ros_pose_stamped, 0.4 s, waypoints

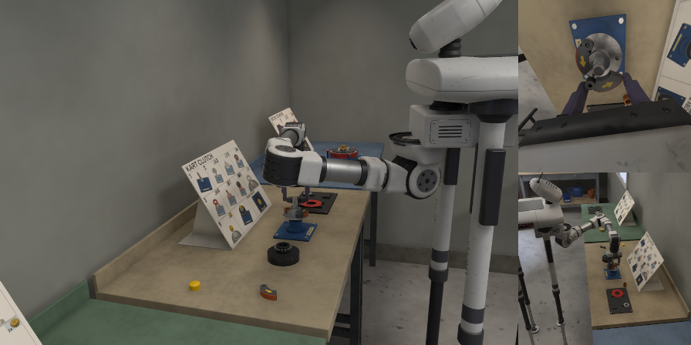R 570 -239 113, 0 -1 -100, 100 -5 0, 63. Base. Camera 468 1145 584, 15 -95 -26, -99 -15 -4
pose: {position: {x: 0.5699, y: -0.2388, z: 0.1126}, orientation: {x: 0.724, y: 0.689, z: -0.004, w: 0.006}}
gripper: {position: 0.0634}
base: {forward: 0.0000, left: 0.0000, turn_left: 0.000}

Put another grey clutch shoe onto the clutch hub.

pose: {position: {x: 0.5692, y: -0.2382, z: 0.1078}, orientation: {x: 0.724, y: 0.690, z: -0.005, w: 0.006}}
gripper: {position: 0.0524}
base: {forward: 0.0002, left: 0.0001, turn_left: 0.000}
